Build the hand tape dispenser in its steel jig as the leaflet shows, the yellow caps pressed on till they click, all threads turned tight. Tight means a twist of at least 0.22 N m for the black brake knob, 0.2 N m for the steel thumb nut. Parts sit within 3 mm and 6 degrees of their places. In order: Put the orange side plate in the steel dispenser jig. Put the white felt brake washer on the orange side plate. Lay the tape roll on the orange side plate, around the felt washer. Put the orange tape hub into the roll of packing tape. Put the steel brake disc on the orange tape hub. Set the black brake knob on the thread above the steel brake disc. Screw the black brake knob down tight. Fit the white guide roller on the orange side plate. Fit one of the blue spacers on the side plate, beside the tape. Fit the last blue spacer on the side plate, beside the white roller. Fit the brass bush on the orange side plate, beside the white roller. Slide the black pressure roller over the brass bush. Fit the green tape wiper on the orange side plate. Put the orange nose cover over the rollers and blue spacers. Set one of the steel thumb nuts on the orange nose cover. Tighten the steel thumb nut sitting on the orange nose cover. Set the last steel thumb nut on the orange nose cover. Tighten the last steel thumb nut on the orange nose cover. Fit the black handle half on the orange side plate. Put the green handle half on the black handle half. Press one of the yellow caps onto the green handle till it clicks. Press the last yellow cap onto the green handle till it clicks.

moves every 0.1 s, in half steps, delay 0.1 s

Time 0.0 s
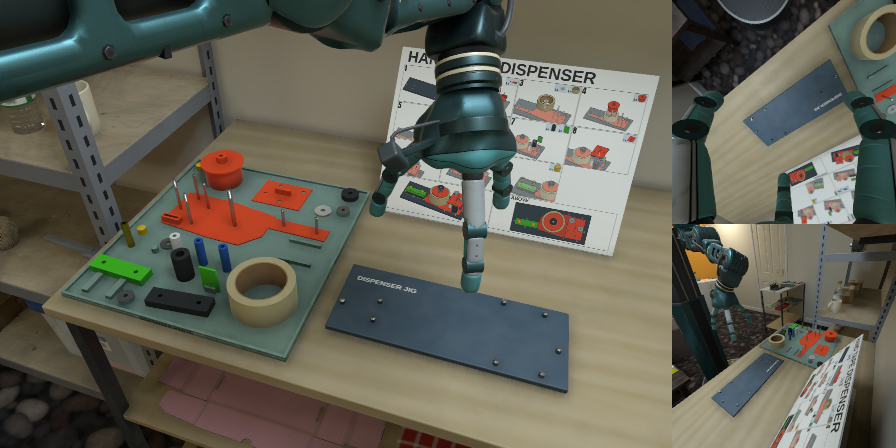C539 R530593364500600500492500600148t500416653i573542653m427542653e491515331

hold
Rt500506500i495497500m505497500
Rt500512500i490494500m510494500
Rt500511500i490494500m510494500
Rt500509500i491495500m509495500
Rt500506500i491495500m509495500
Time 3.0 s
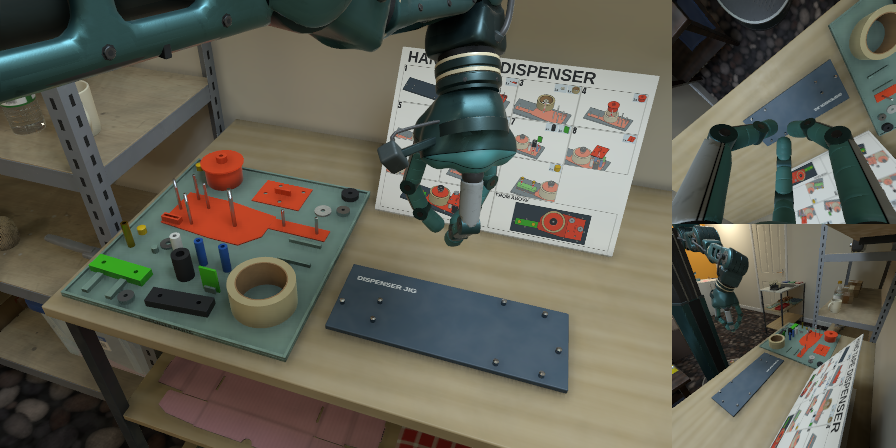C539 R530593364500600500492500600017t500481652i514508651m486508651e491515331

hold
hold
B505500499
B516500495
B532500490
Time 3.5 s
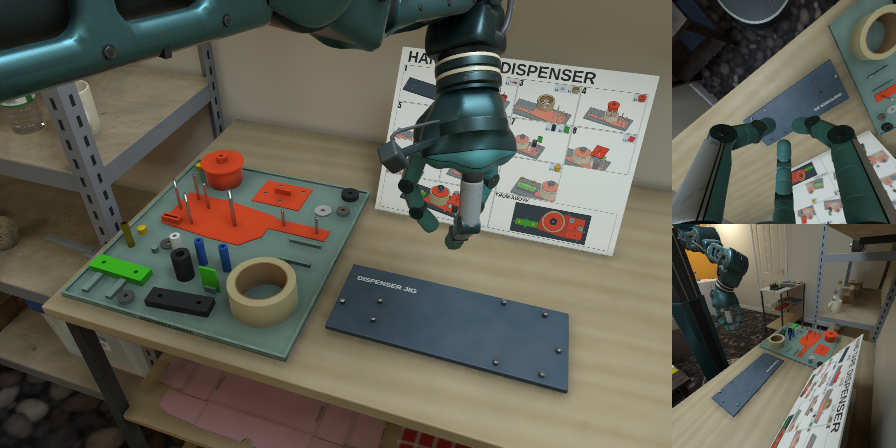C539 R530593364500600500492500600023t500480652i517510653m483510653e491515332

B545499485
B554499482
B557499482
B555499484
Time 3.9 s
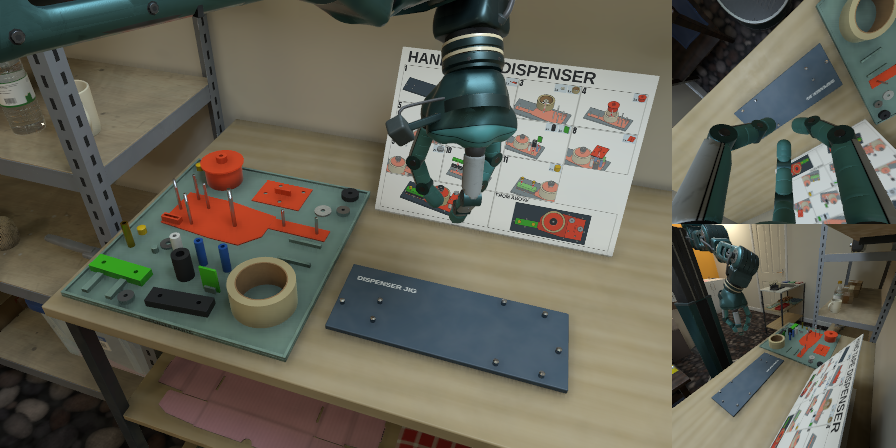C539 R534593377500600500496500600023t500480652i517510653m483510653e493515347

B547499485
B535500489
B520500495
B507500494
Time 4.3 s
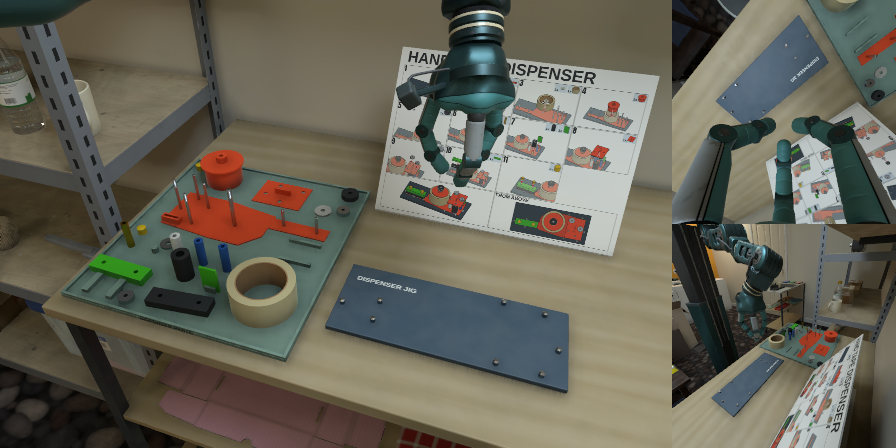C539 R539594395500600500500500600023t500480652i517510653m483510653e497515365

B505500483
B511500466
R504500498 B518499450
B522499439
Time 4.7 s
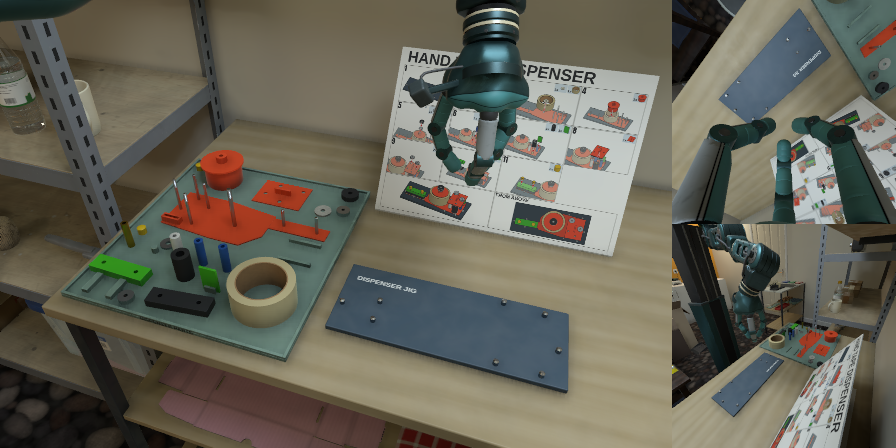C539 R544593392500600500505500600023t500480652i517510653m483510653e501515366

B524499434
R501502502 B523499434
B521499440
B517499451
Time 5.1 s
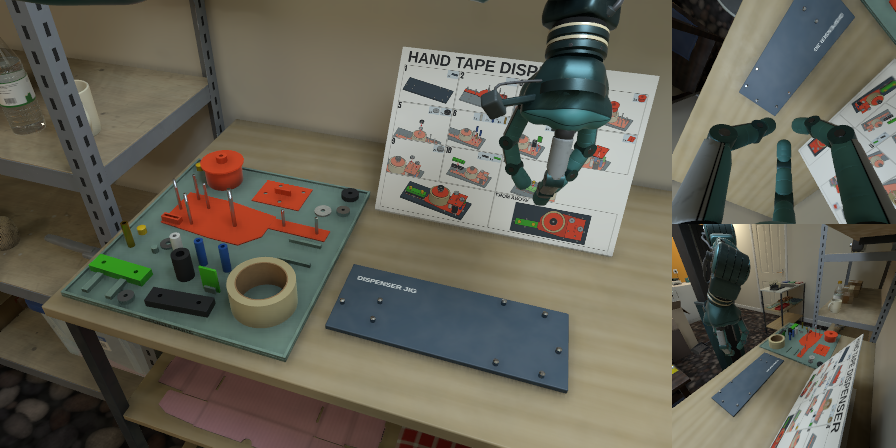C539 R564594381500600500524500597023t500480652i517510653m483510653e516515362

B512499467
B505500485
R497500506
hold
